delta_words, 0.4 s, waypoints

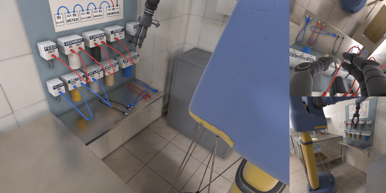R -16 430 1189, -27 95 -16, -24 -22 -95, 21, tips 0 -22 176, 15 22 178, -15 21 178. Base. Camera 1644, 3 57 82, 100 -4 0

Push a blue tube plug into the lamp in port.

R right 45 down 106 near 31 tipaway 6 ccw 24 tipright 1 open 1t500500500i500500500m500500500 B500500500
